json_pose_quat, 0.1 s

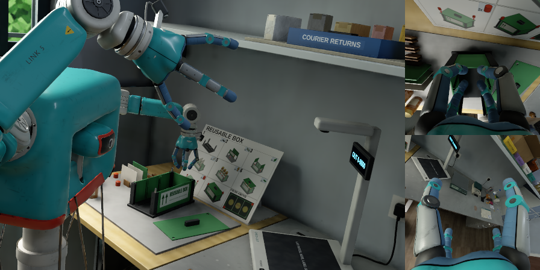R 409 -304 624, 75 51 -43, 54 -84 -4, 126, tips 0 -73 123, 72 0 123, 0 72 123, -72 0 123. L 250 677 144, -1 -3 -100, 97 25 -1, 28, tips 0 20 123, 20 0 123, 0 -21 123, -20 0 123. Base. Camera 486 -1010 730, -10 96 -26, 98 14 12
{"right": {"position": [0.409, -0.304, 0.624], "rotation": [0.169, -0.814, -0.229, -0.507], "gripper": 0.126, "thumb": [0.000, -0.073, 0.123], "index": [0.072, 0.000, 0.123], "middle": [0.000, 0.072, 0.123], "ring": [-0.072, 0.000, 0.123]}, "left": {"position": [0.250, 0.677, 0.144], "rotation": [0.006, 0.611, 0.791, -0.013], "gripper": 0.028, "thumb": [0.000, 0.020, 0.123], "index": [0.020, 0.000, 0.123], "middle": [0.000, -0.021, 0.123], "ring": [-0.020, 0.000, 0.123]}, "base": [0.000, 0.000, 0.000]}

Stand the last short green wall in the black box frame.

{"right": {"position": [0.409, -0.304, 0.626]}, "left": {"position": [0.250, 0.677, 0.145], "gripper": 0.027, "thumb": [0.000, 0.021, 0.123], "ring": [-0.021, 0.000, 0.124]}}
